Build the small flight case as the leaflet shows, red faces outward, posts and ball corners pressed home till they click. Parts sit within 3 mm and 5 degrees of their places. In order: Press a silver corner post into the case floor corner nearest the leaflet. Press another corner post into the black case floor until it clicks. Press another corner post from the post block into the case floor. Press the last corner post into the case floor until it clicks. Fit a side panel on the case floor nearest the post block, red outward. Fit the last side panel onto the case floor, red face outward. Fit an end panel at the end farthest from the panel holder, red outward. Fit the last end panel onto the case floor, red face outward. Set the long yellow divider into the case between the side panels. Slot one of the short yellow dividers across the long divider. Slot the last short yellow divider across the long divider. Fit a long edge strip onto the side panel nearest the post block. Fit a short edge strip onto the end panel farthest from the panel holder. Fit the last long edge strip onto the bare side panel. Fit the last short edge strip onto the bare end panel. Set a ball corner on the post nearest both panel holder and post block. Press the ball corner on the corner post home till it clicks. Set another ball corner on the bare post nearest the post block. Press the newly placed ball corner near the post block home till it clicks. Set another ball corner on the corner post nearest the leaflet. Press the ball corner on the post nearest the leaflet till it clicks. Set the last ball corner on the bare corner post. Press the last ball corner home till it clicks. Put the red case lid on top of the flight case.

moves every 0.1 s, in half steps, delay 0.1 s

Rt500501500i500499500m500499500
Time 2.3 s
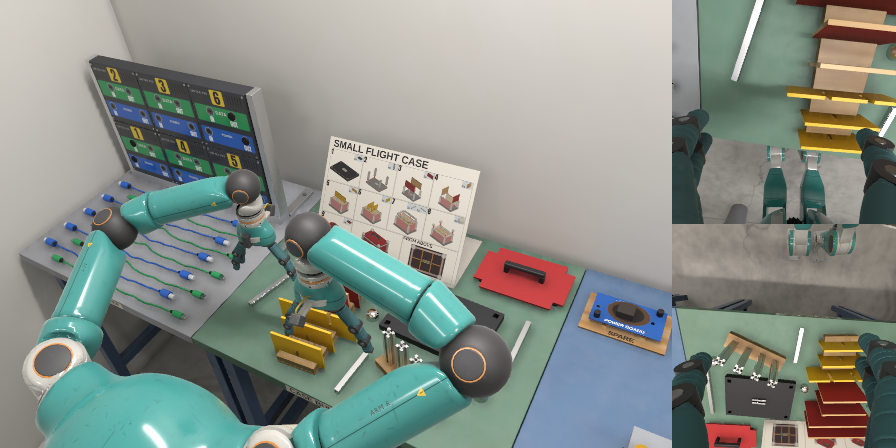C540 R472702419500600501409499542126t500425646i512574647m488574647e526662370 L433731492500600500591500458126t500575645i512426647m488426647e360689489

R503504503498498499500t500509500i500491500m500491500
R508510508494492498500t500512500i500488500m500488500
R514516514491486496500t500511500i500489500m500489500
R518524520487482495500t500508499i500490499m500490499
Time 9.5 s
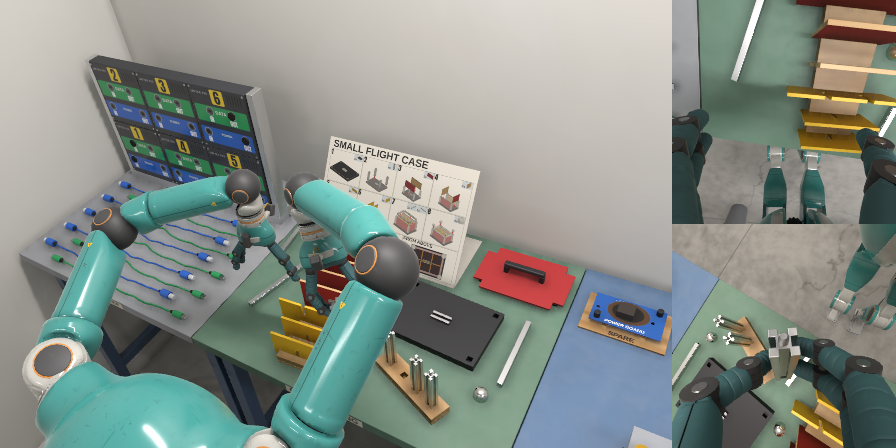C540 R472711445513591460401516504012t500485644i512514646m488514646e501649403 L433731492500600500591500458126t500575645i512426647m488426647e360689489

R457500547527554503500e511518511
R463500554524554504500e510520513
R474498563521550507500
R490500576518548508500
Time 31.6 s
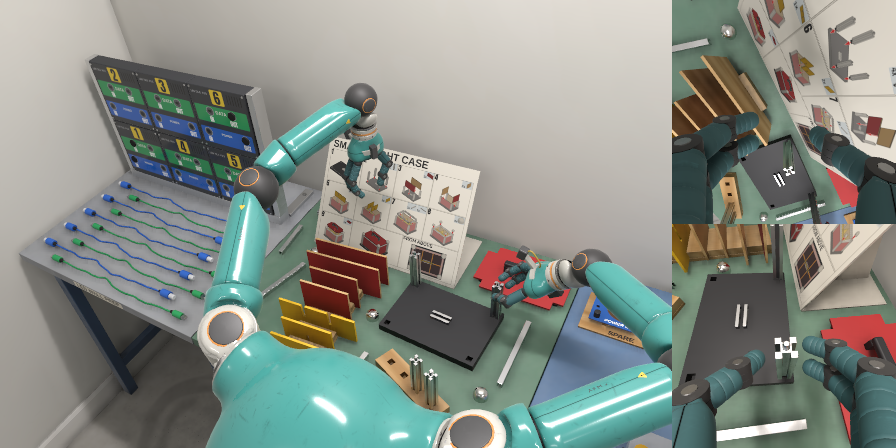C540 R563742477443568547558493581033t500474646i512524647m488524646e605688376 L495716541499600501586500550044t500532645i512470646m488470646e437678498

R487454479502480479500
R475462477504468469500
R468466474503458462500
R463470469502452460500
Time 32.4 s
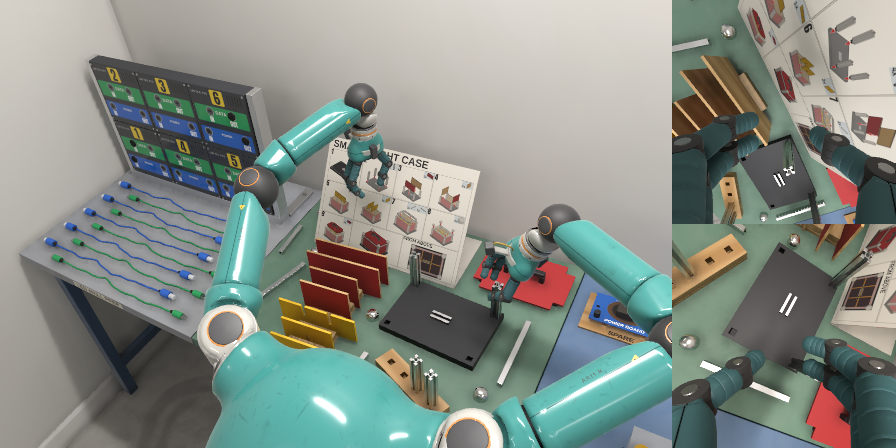C540 R551729464463591520495476597033t500474646i512524647m488524646e599674383 L495716541499600501586500550044t500532645i512470646m488470646e437678498

R460500466493440471500
R460498466489440474500
R461500469485440479500
R459500468484438482500e466484551
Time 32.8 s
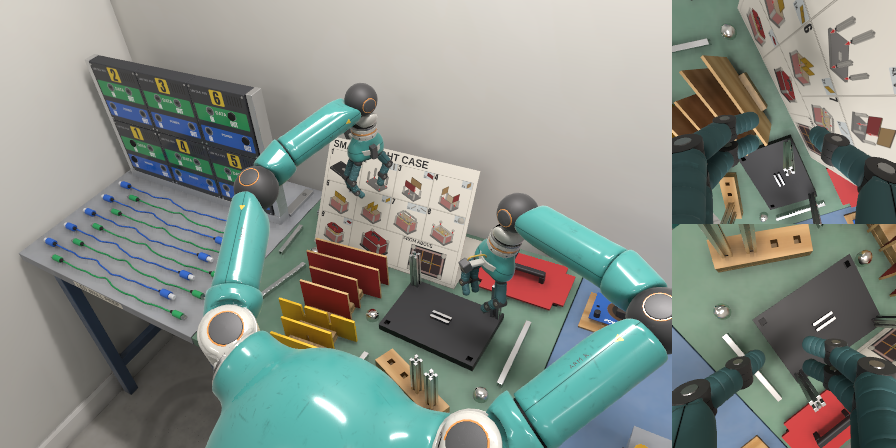C540 R543729456479598500449489585033t500474646i512524647m488524646e593671394 L495716541499600501586500550044t500532645i512470646m488470646e437678498

R459500468483438484500
R460500466479440487500
R460500466476440490500
R459502468473440493500e455498555
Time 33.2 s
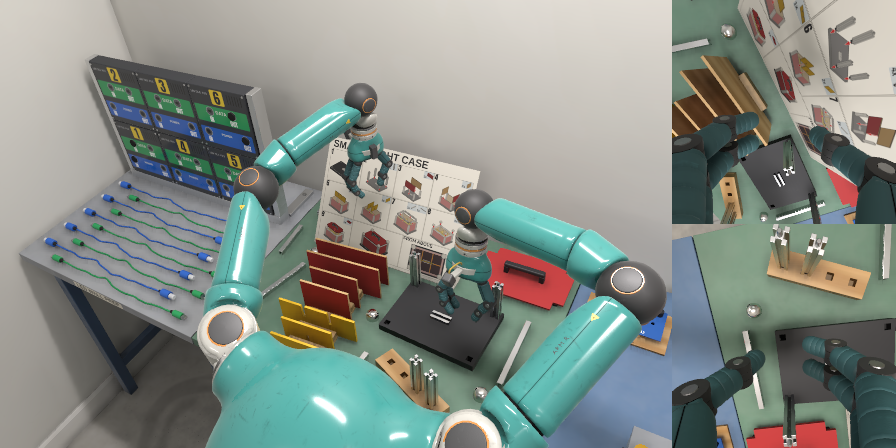C540 R535729448495598480415507552033t500474646i512524647m488524646e585669405 L495716541499600501586500550044t500532645i512470646m488470646e437678498

R459502468471440497500e454502554
R460504466470442498500e454510553
R462510467467444501500e454518553
R460514466464446504500e450512548
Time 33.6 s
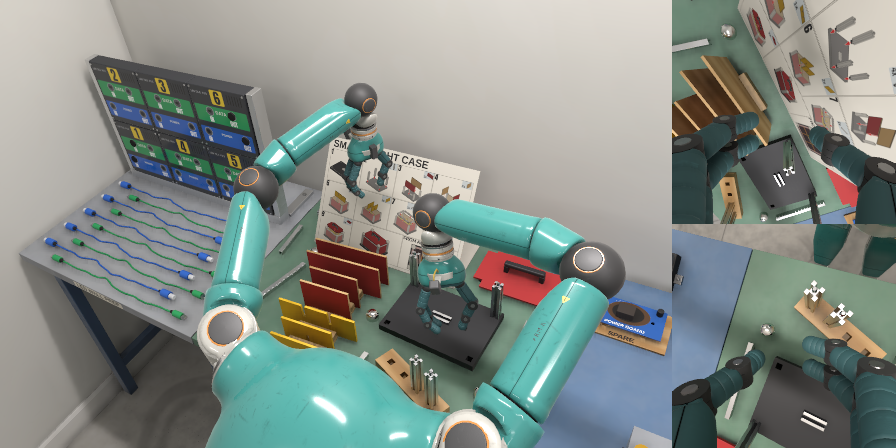C540 R526730440512591460401516506033t500474646i512524647m488524646e575671417 L495716541499600501586500550044t500532645i512470646m488470646e437678498

R459520468462448508500e440504546
R461526469461450510500e440502540
R467528471463456511500e448514537
R471528475468466510500e454520533
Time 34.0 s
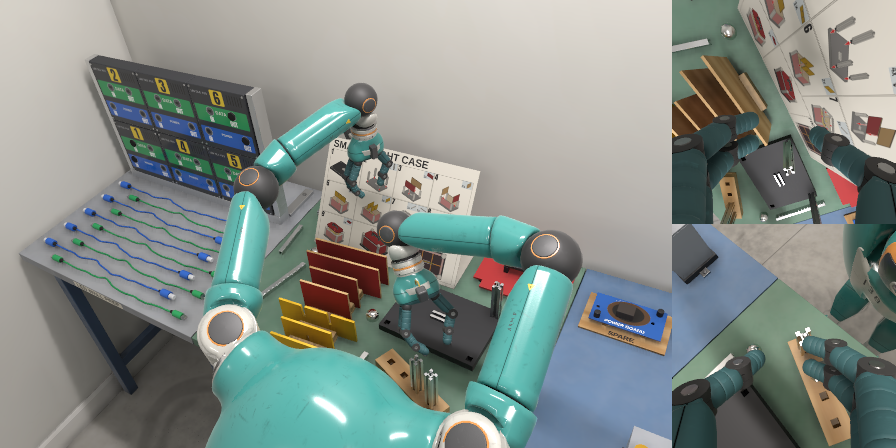C540 R518734433527578443407505464033t500474646i512524647m488524646e562673427 L495716541499600501586500550044t500532645i512470646m488470646e437678498

R481522483477478508500e465512522
R489514491487486505500e478502510
R495506496495494502500e490500504
hold
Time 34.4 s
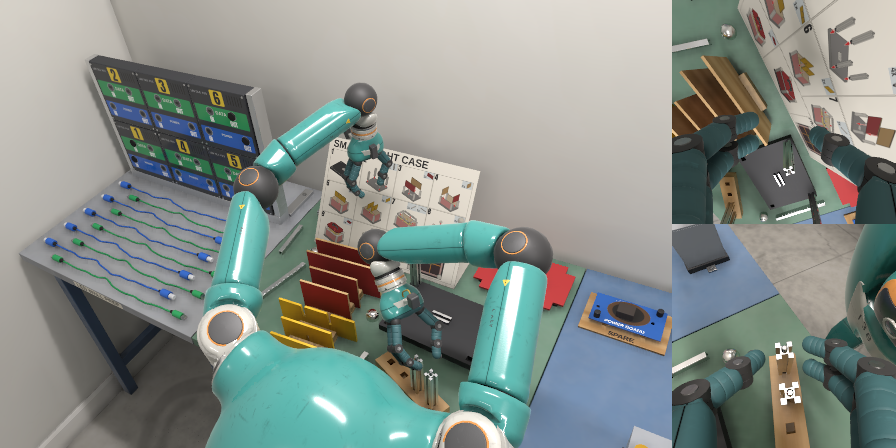C540 R514738429533570436414494449033t500474646i512524647m488524646e556675430 L495716541499600501586500550044t500532645i512470646m488470646e437678498

hold
R501508498
R502520496501498498500
R505532493
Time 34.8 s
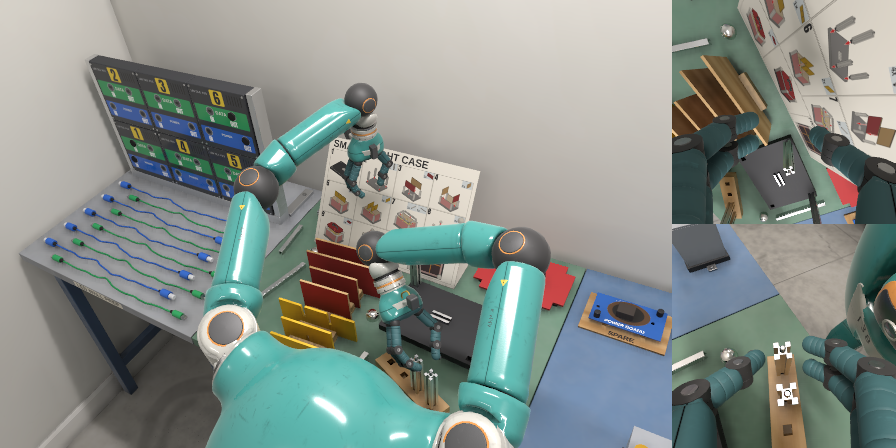C540 R514740429533570437414495449033t500474646i512524647m488524646e556676430 L495716541499600501586500550044t500532645i512470646m488470646e437678498

R506540490
R507548488
R505550487e507522505
R505540489
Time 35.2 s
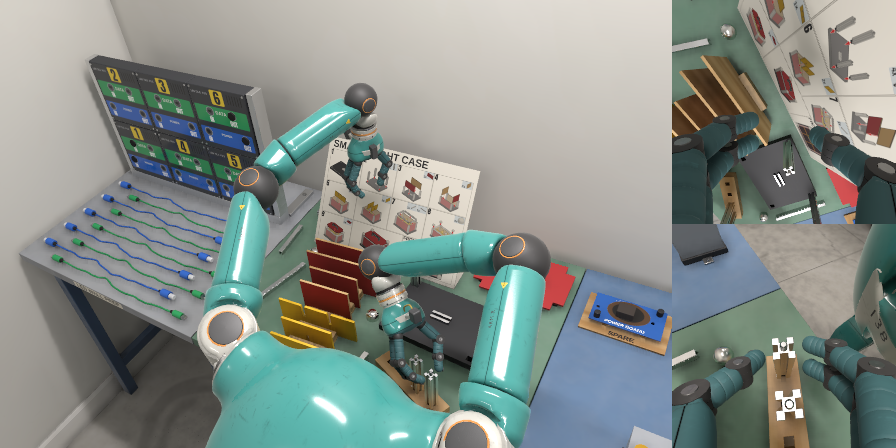C540 R516749427534570437414495449033t500474646i512524647m488524646e557681432 L495716541499600501586500550044t500532645i512470646m488470646e437678498

R502526494
R501514498
hold
hold
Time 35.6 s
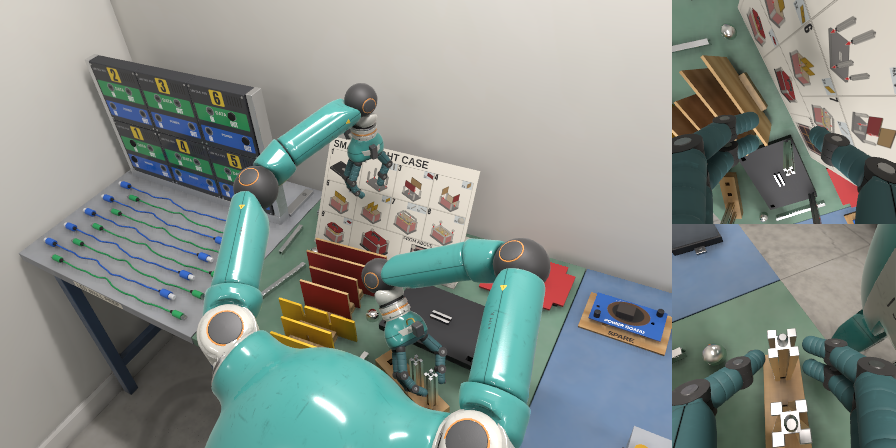C540 R516754426534570437414495449033t500474646i512524647m488524646e558683432 L495716541499600501586500550044t500532645i512470646m488470646e437678498

hold
Rt500506500i500494500m500495500
hold
Rt500506500
Rt500506500i500494500m500495500
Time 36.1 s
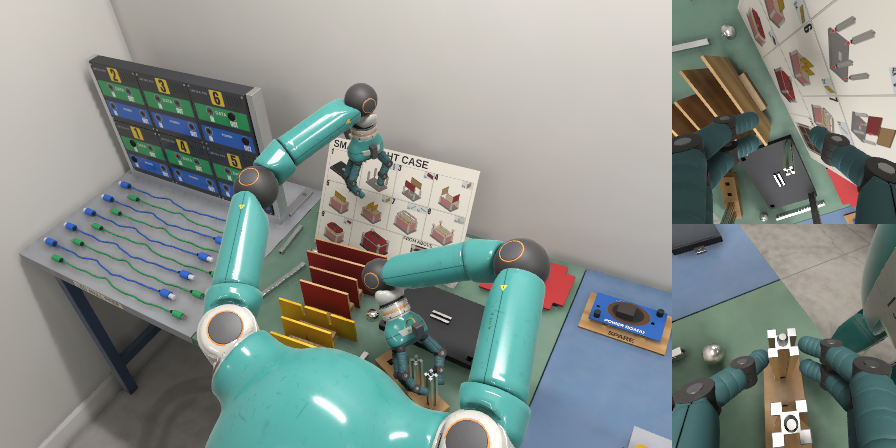C540 R516754426534570437414495449023t500480646i512519647m488520646e558683432 L495716541499600501586500550044t500532645i512470646m488470646e437678498

Rt500506500i500494500m500495500
Rt500506500i500494500
Rt500500499i500499499m500495500
Rt500508496i500493497m500495498
